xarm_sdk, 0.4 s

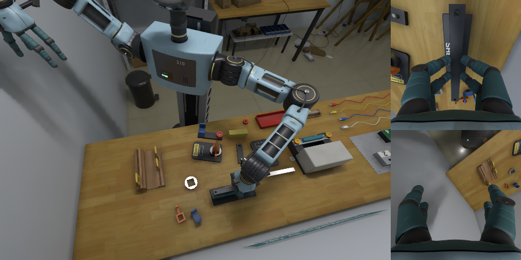R 403 -291 523, 0 0 -100, 0 100 0, 112, tips 19 -66 131, 19 66 131, -19 66 131, -19 -66 131. L 418 415 106, -1 -2 -100, 82 58 -2, 13, tips 19 14 129, 19 -14 130, -19 -15 130, -19 14 130. Base. Camera 679 316 860, -50 -19 -84, -37 93 1
right.set_servo_cartesian([403.2, -291.2, 523.4, -179.9, -0.1, 180.0])
right.set_gripper_position(850)
right.move_thumb(18.6, -65.8, 131.2)
right.move_index(18.6, 65.7, 131.2)
right.move_middle(-18.6, 65.7, 131.2)
right.move_ring(-18.6, -65.7, 131.2)
left.set_servo_cartesian([417.6, 415.4, 105.6, -179.0, 0.6, 125.4])
left.set_gripper_position(96)
left.move_thumb(18.9, 14.4, 129.0)
left.move_index(18.6, -14.4, 130.3)
left.move_middle(-18.6, -15.0, 130.3)
left.move_ring(-18.6, 14.0, 130.3)
base.move(0.0, 0.0, 0.0)

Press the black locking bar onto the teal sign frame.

right.set_servo_cartesian([403.1, -291.0, 523.5, -180.0, -0.1, 180.0])
left.set_servo_cartesian([417.4, 415.5, 97.2, -179.0, 0.5, 125.3])
left.set_gripper_position(0)
left.move_thumb(18.6, -15.1, 111.0)
left.move_index(18.6, 29.4, 94.0)
left.move_middle(-18.6, 29.4, 93.9)
left.move_ring(-18.6, -30.0, 94.4)
base.move(0.0, 0.1, 0.0)
